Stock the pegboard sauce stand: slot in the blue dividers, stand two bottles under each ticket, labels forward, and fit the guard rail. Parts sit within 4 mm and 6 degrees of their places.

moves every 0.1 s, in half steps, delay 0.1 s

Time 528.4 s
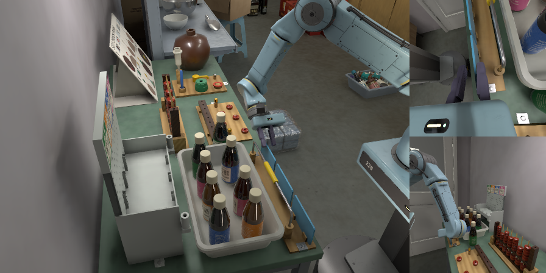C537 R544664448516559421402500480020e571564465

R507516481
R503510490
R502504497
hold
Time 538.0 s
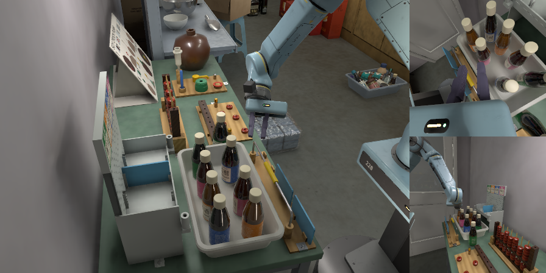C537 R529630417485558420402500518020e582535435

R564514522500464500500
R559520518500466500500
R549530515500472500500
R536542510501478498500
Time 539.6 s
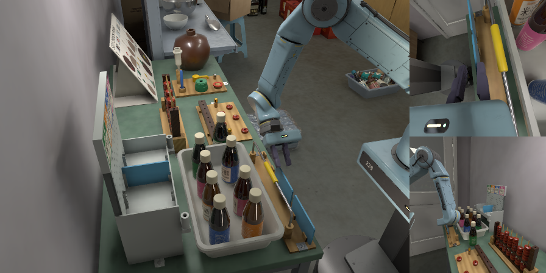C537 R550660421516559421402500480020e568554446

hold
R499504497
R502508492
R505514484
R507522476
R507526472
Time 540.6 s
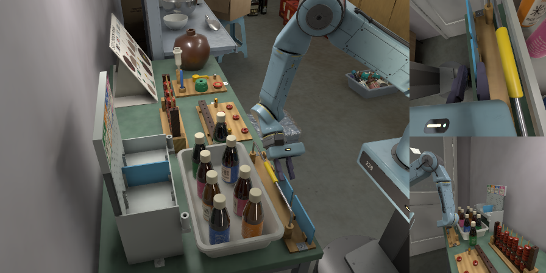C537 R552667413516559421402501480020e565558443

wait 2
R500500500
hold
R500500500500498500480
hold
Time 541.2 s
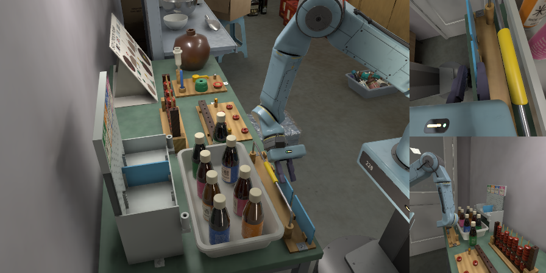C537 R552668412516559421402500480020e564559443

hold
hold
hold
hold
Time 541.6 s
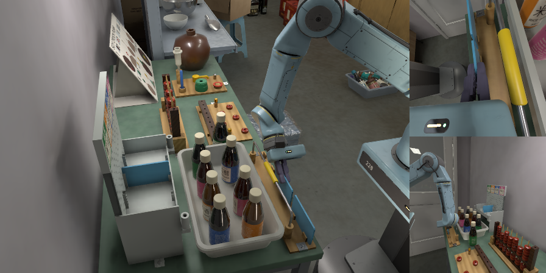C537 R552668412517559421402500479003e564559443

R500494500
R500484500
R500468500500502500500
R500446500
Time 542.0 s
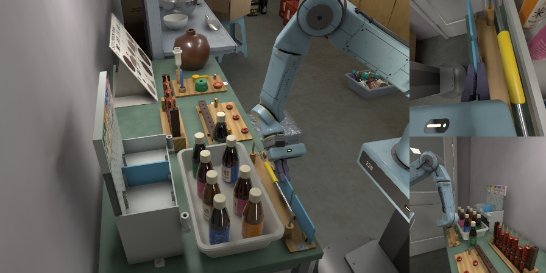C537 R552666412517559421402500479003e565557442

R500426500500504500500
R500410500500508500500
R498402499498514499500
R496404500498522499500
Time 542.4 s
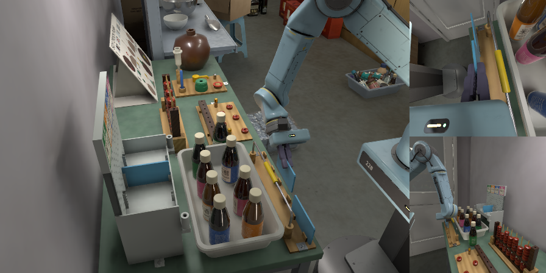C537 R552653412515559420402500482003e574544440

R496408500500528500500
R496412500500534500500
R488420497500536500500
R475434492499536502500
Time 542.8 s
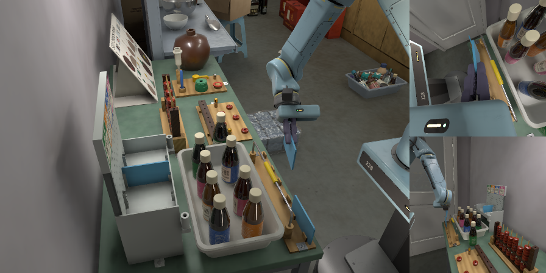C537 R551630413497559419400501505003e590529435

R458452485499538502500
R443470478500538500500
R428482472500538500500
R419494468500536500500
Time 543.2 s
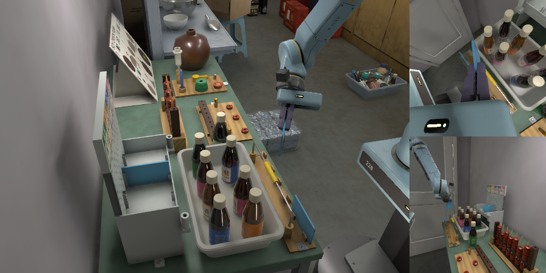C537 R542618409474559423406500533003e600522429

R413498467500538500500
R413500467500538500500
R413500467499538502500
R413502467501538503500
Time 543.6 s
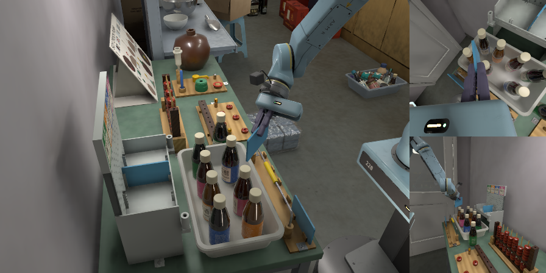C537 R524617402454559434418501558003e597523421

R414502465502538501500
R415500466500538500500
R416500469500538500500
R416500469502538501500
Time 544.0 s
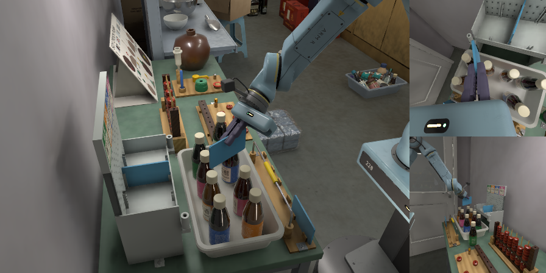C537 R505617395436558449438501579003e592526412

R417500467502538501500
R416500469500536500500
R414502468500534500500
R411504470502530501500
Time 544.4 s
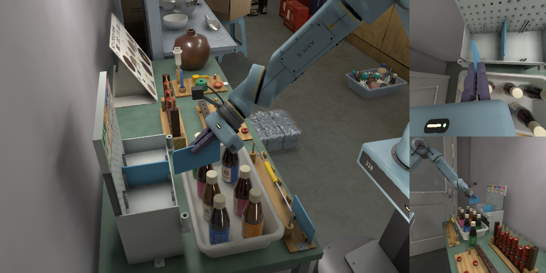C537 R489617389426558467460500592003e587532400

R416506473502522501500
R426510480502514501500
R443514487
R460516493
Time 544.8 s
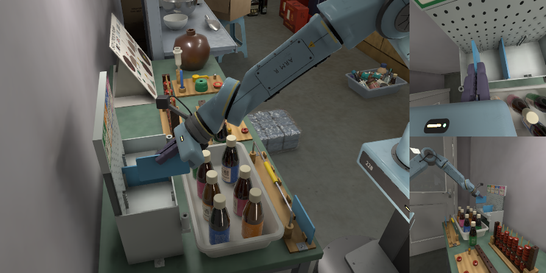C537 R469618382420558483480500598003e578542394

R476514497500500500500
R490508497
R497504498
hold
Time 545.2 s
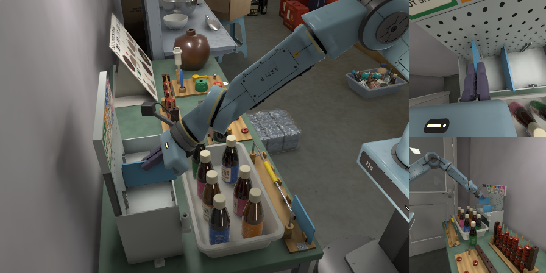C537 R463620381420558484481500598003e573546395

hold
hold
R498502499
R494506499
R491510499
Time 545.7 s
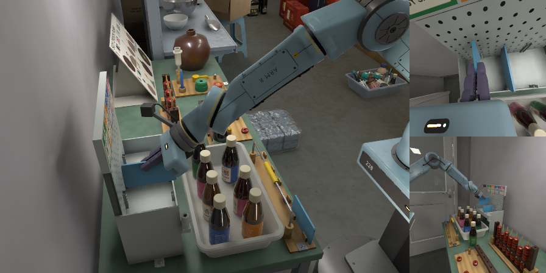C537 R463621381420558484480500598003e573547395

R489514498
R491516499502500501500
R494520499
R497524498
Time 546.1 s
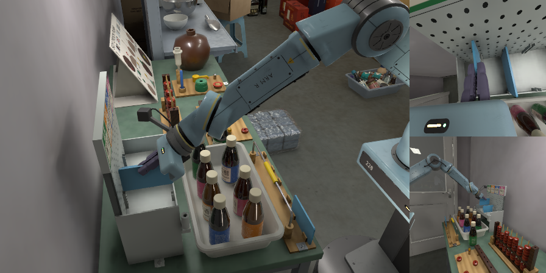C537 R461624381420558484480500598003e571550394

R498528499
R500536500
R500540500
R500536500
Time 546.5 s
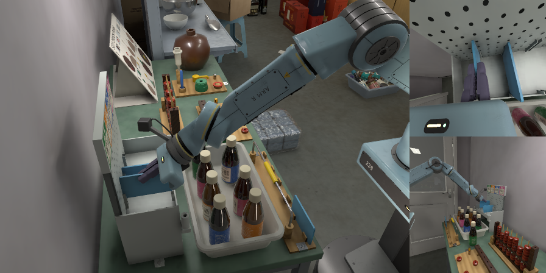C537 R460630380420558484480499598003e569554390

R500530500
R500520500
R500512500501500498500
hold
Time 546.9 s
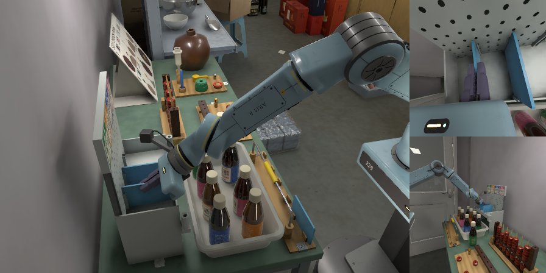C537 R460637380420558484480499598003e568559386

hold
R500500500500500500500
hold
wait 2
R500500500500500500514
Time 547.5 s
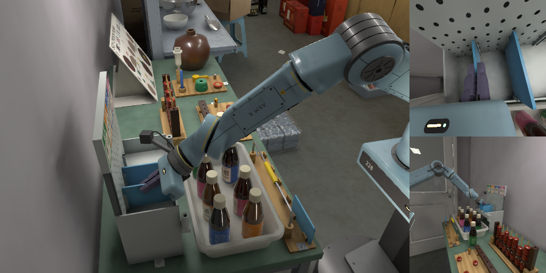C537 R460637380420558484480499598003e568559386

hold
hold
hold
hold
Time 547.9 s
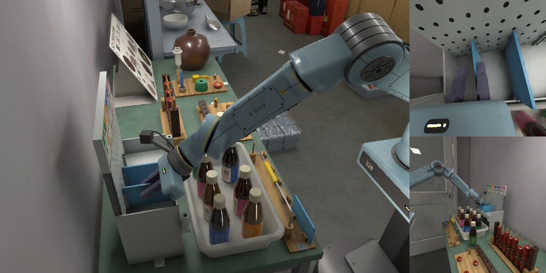C537 R461637380420558485480499598020e568559386

R502500501
R505496503
R513488505
R521478508
R534470509500496500500
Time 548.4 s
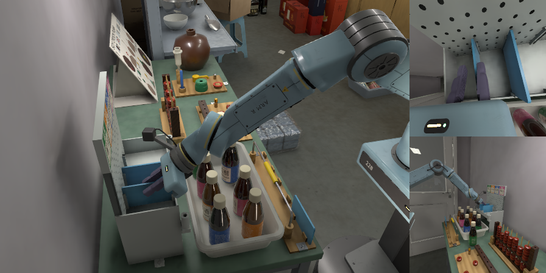C537 R462635381420558485480499598020e569557386

R547468511500492500500
R555470509501484498500
R560478508501478498500
R565488508499472497500
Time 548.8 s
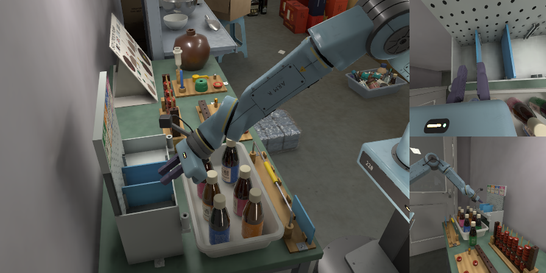C537 R473629383422558478472499596020e575547388

R567498505499466497500
R564502505501464498500
R567502505502464497500
R568502503502464497500
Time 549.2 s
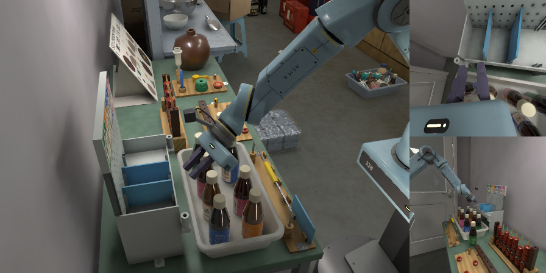C537 R488628385431560460449499586020e580539397

R569504506501462498500
R569506506501462498500
R569504506501464498500
R570504504502462497500
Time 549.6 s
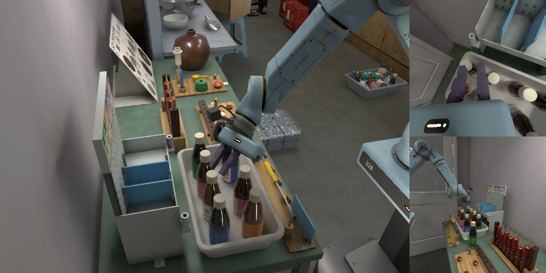C537 R503628386445561443428499569020e583534405

R568504507502462497500
R568504507501464498500
R570504507501464498500
R569504506501462498500
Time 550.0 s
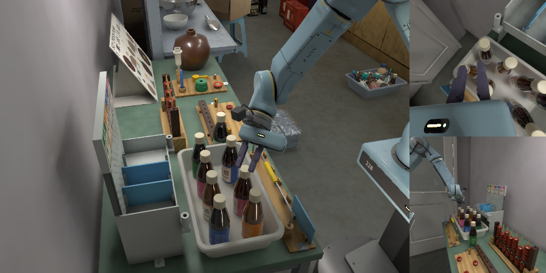C537 R518629387463563431412499547020e585531412

R569506508501462498500
R568506510503464499500
R569504508503462499500
R569506508503462499500
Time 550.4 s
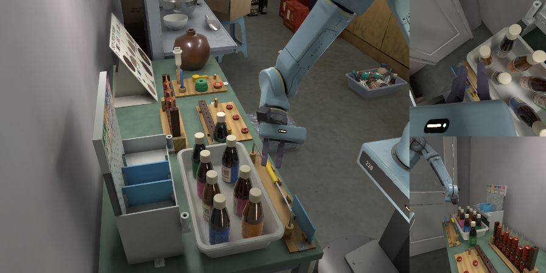C537 R533630389484564425402499521020e587529417

R568510510503462499500
R565514508503464499500
R560520508503468499500
R550530506501474498500
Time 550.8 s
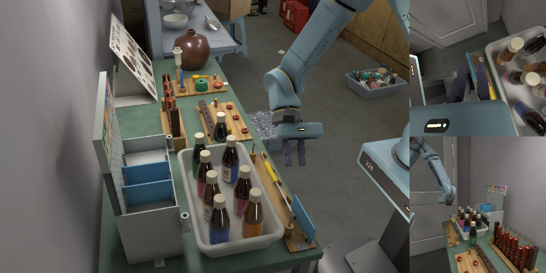C537 R548632391504565424400500494020e588529420

R536542502501480498500
R520552498501488498500
R512562495500494500500
R505566496
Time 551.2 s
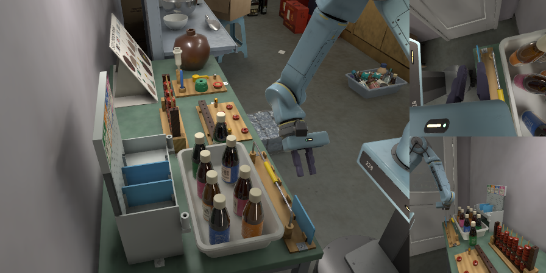C537 R555642391515566426402500481020e583533421

R502564497
R500558496
R500548496
R500534496
